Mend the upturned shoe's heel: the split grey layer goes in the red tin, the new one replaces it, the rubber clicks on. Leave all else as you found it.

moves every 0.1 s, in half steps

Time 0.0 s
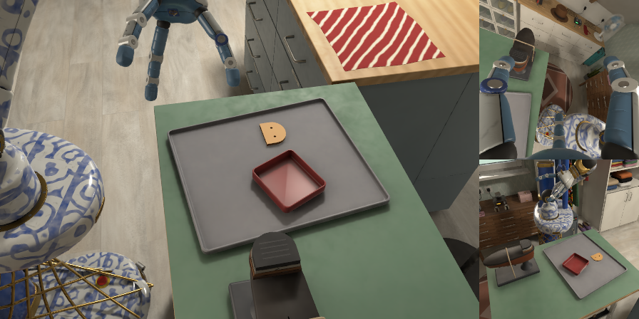C550 R477594362500553415400502501142t500418647i571541647m429541647e409591433

R503502496
R509508493502496498500t500506500i495497500m505497500
R514514486507490495500t500512500i490494500m510494500
R517520476511482491500i490494500m510494500
R524526469514476488500t500509499i491495499m509495499
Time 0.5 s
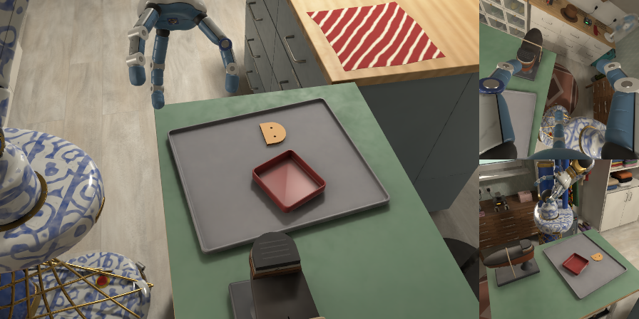C550 R480597359511558419401507492124t500429647i561535647m439535647e406588432

R529530468516472484500t500506500i491495500m509495500
R529532466518470484500t500506500i490495500m510495500
R529532466518470484500t500506500i490494500m510494500
R531532466518470484500t500507500i490494500m510494500
R531532464518470484500t500507500i490494500m510494500
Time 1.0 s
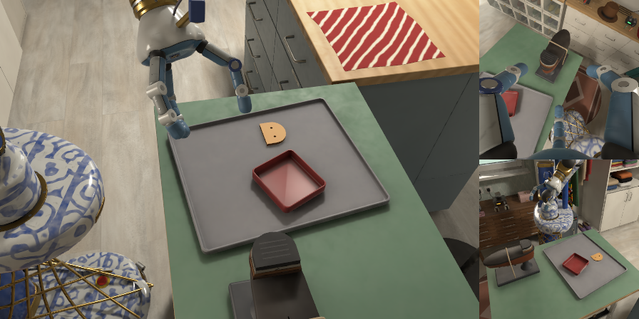C550 R488605351539566436408524468097t500439647i547527647m453527647e396577423

R532534462518470484500t500508500i490494500m510494500
R531534464517468482500t500508500i490495500m510495500
R531532464517468482500t500509500i496498500m504498500
R531532464517474496500t500509500i496498500m504498500
R535534465516482514500t500509500
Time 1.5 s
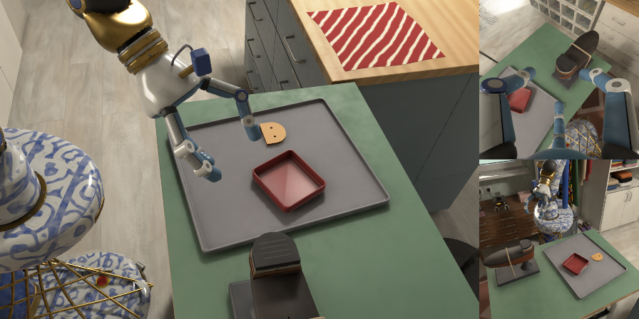C550 R496613343559570460421539452074t500452647i537522647m463522647e389564401

R539534467516486529500t500503500i493496499m507496499
R543536468516486532500t500514497i479488494m521488494e531482409
R543532480506484527500t500503500i501500500m499500500e534496456
R531520464508494517500i505503501m495503501e537506511
R526516471508500515500e532506517
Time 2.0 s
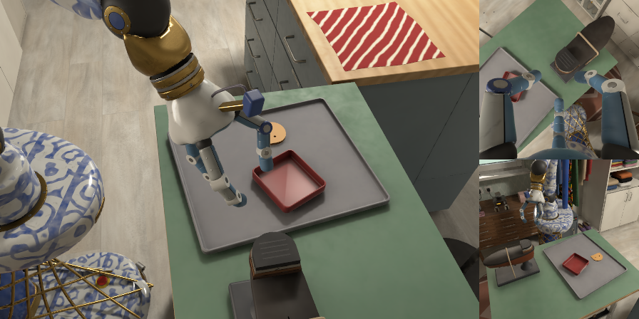C550 R502618338545585474420526447062t500459646i533519646m467519646e400560379

R527514480508496515500e520504499
R521510467506498513500i502501500m498501500
R524510473508496515500
R532518476511490524500
R535524468514488530500
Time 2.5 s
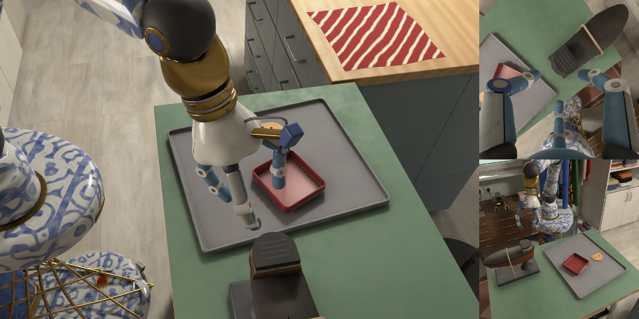C550 R506623333530594483419515443067t500458647i536521647m464521647e419566381

R535528466516488532500
R535526468516488530500e582550491
R535526468514486530500e579556485
R532528474513490524500e578570503
R522518475508494515500e570578532
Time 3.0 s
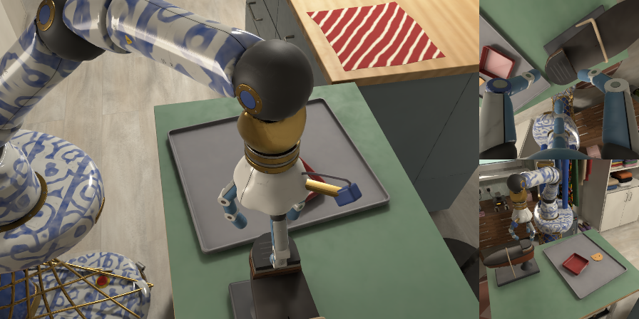C550 R512630327504600498423502436067t500458647i536521647m464521647e448586371

R518508488501494508500e542552548
R511500493e508512547
hold
R507500495
hold
hold
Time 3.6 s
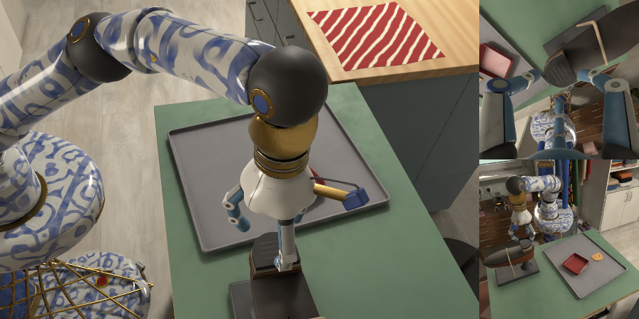C550 R513631326502600498425500434067t500458647i536521647m464521647e456595371

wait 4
R510502499 B500500499
R512502504502498500500 B500500496
R513500510 B500500493
R514500514502496502500e481476548 B500500491
R517500521502494502500e479474548 B500500489
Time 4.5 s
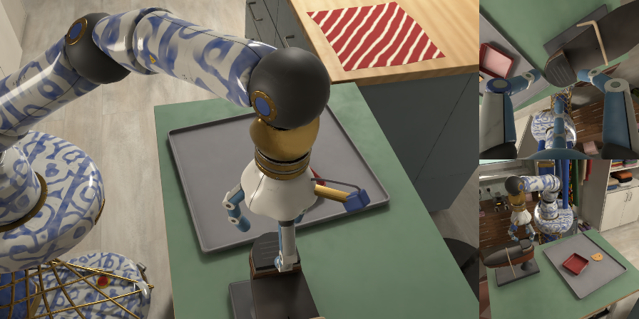C550 R513631326501600499425500434067t500458647i536521647m464521647e455595370

R519500523502494502500e479474548 B500500487
R520500527502494502500e479474550 B500500484
R520500531502492502500e480476556 B500500482
R519500535500492500500e483476562 B500500481
R521500537500492500500 B500500479
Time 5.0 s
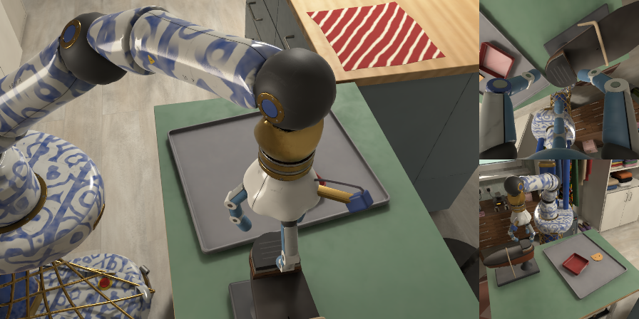C550 R513630326500600500425500434067t500458647i536521647m464521647e454593367

R521502541500492500500 B500500478
R521502541500492500500 B500500478
R520500543500490500500 B500500477
R521500541502490500500 B500500477
R521502541502490500500 B500500477
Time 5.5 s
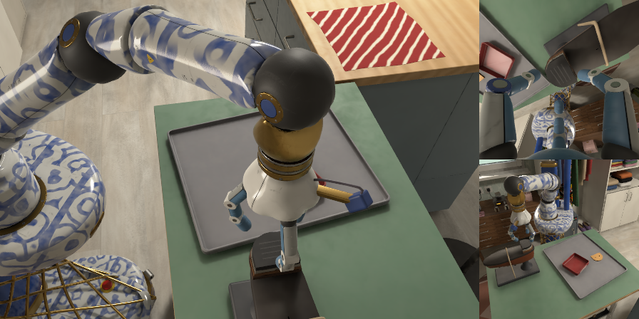C550 R513630326500600500425501434067t500458647i536521647m464521647e453593367

R521502541500492502500 B500500477
R519502539500492502500 B500500478
R519502535500492500500 B500500479
R517502535500492500500 B500500481
R516502530502494500500 B500500483
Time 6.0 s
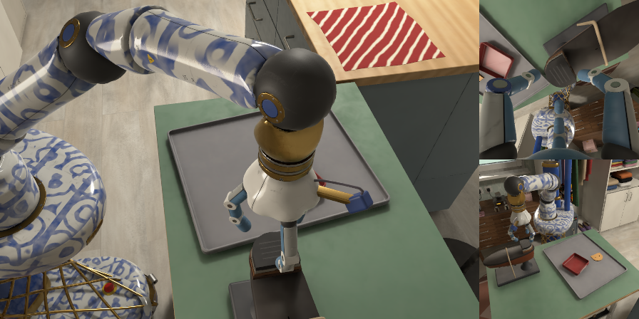C550 R513630326500600500425500434067t500458647i536521647m464521647e453593367

R515502526502494500500 B500500484
R513502522500494500500 B500500486
R514502518500496500500 B500500489
R510502514500496500500 B500500491
R509502507 B500500494
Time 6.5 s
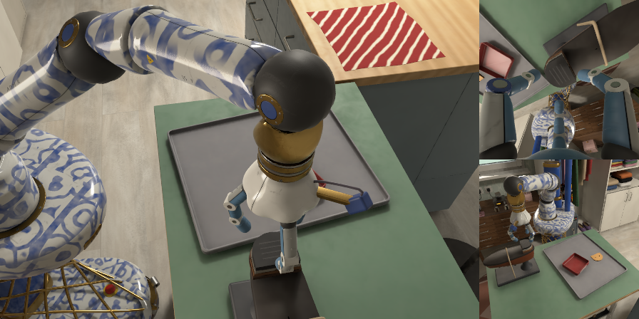C550 R513630325500600500425500434067t500458647i536521647m464521647e452592367

R508502503 B500500497
hold
hold
hold
R505516497
R505532497
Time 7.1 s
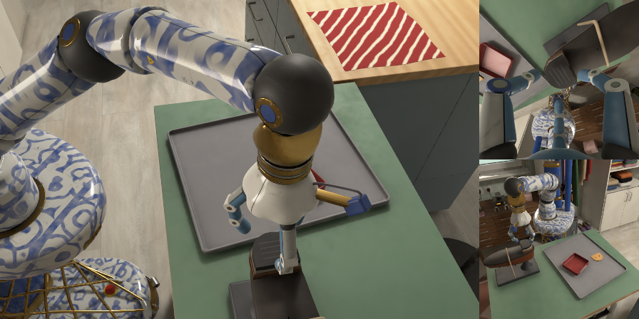C550 R513632326500600500425500434067t500458647i536521647m464521647e452592367

R505536497
R504532499
R505528497
R505524497
R505516497
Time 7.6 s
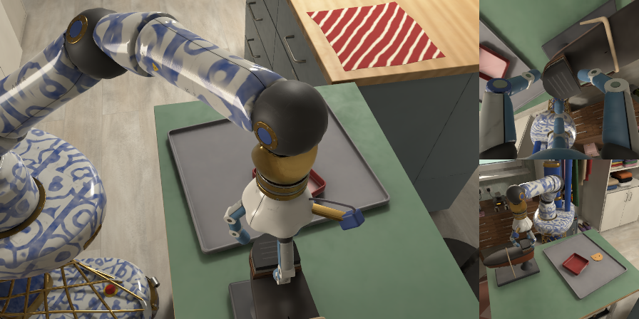C550 R513640326500600500425500434067t500458647i536521647m464521647e453594371

hold
hold
R505502495t500503500i498498500m502499500
Rt500509500i493496500m507496500
Rt500512500i490494500m510494500
Rt500512500i489494500m510494500
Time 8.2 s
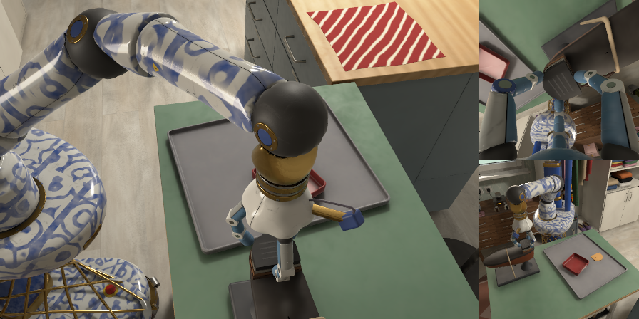C550 R513640326500600500425500434053t500465647i530517647m470517647e453594371

Rt500499500i489494500m510494500
Rt500505498i495497498m504498498
Rt500512496i487492495m511494495
Rt500520493i481489490m519491491
Rt500520493i479488490m520489491
hold
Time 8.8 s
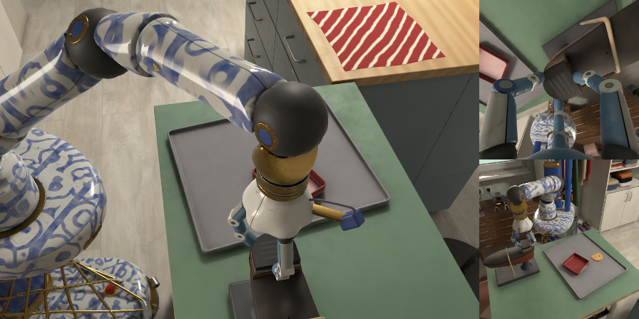C550 R513640326500600500425500434050t500466647i529516646m472516646e453594371

hold
R505490495t500518494
R502478498
R493472519502496500500
R485480546502494500500
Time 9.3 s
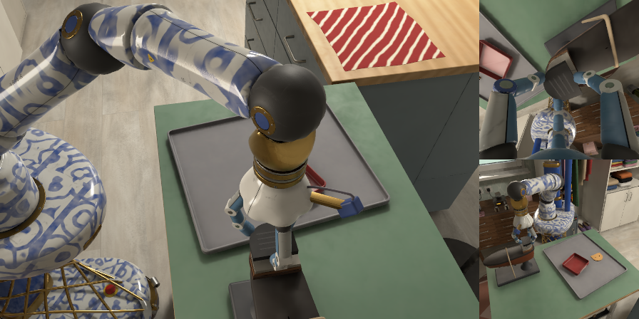C550 R512635329500600500426501433049t500468646i529517646m472514646e452592372

R476490573500494500500i479486491m520491492
R467500590500494502500t500515495m522494492
R464516598500494502500
R467532594500494502500m522495492
R470554583502492502500
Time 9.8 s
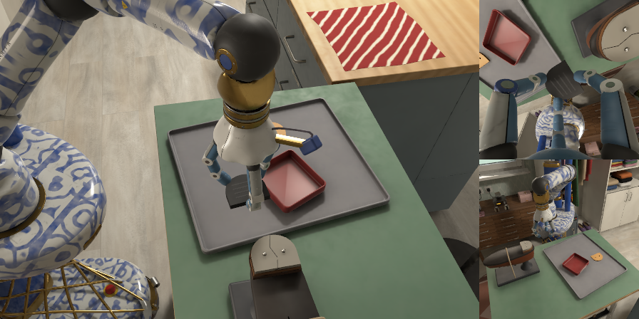C550 R502639354501600500430501429049t500469646i531517647m473514646e439585394

R474574571502492502500e441498587
R480590556500494502500e453508576
R484596544500494502500
R487598535500492502500t500514495i476487490m521495492
R490594527500492500500
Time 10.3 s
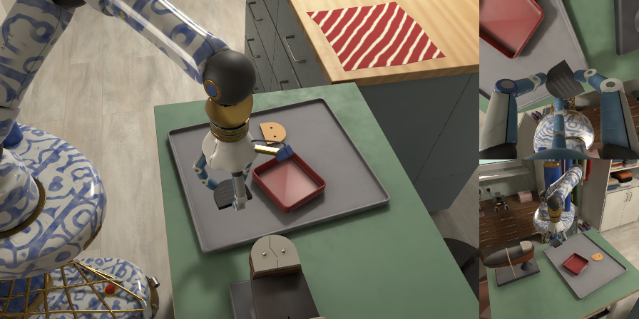C550 R497663368500600500435500424049t500470646i532517647m473515646e433587407

R493584519
R496572512500498500500
R499562504500496500500i475488490m520494493
R502552500
R501540496
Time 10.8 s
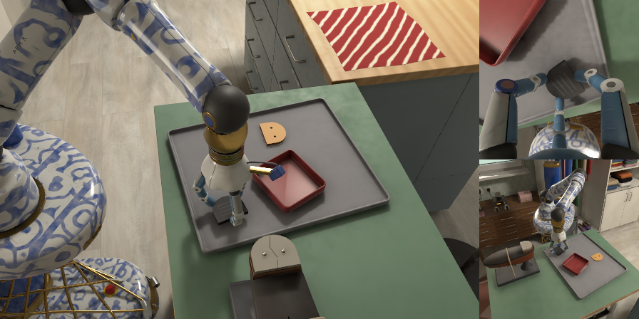C550 R496680371500600500437500422049t500470646i532517647m474516646e435593412

R501526496t500510497i480491493m515495495
R503514496t500503499i493497498m506498498
Rt500499500i501500500m499500500
Rt500499500m499501500
Rt500498500i502500501m499501500
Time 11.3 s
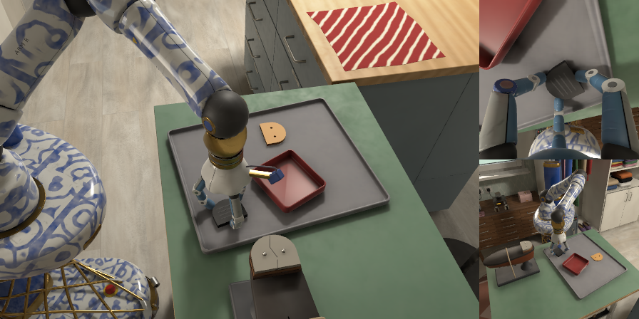C550 R496682371501600500437500422052t500468646i533518646m471516646e436594412

Rt500498500i503501501m499502500
Rt500497500i505502501m498503500
Rt500497500i506502501
Rt500498500i507503501
Rm499502500
Ri508503501
Ri508503501
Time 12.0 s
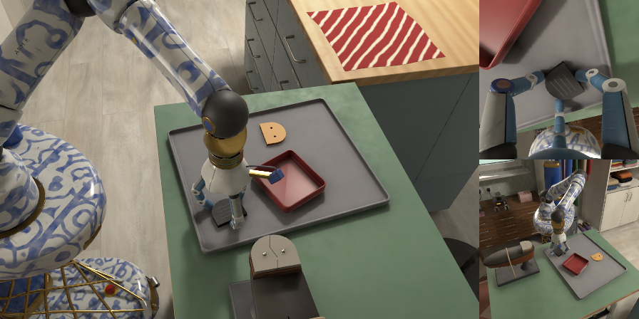C550 R496682371501600500437500422057t500464646i533518647m469519646e436594412

Ri509503501
hold
Ri508503501
R503502494t500497500i510505501m497501500
R503482494t500495500i510506500m496501500
R503456494m496501501
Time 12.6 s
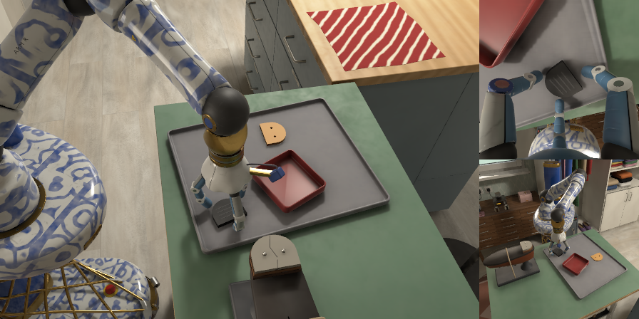C550 R496679371500600500437500422070t500461646i545523647m467520646e435593412

R503426492502504502500t500497500i496500499
R508408485502506502500i492497500
R512404473500506500500i491496500m499500500
R515402464500506500500
R518404456502508502500i497499500
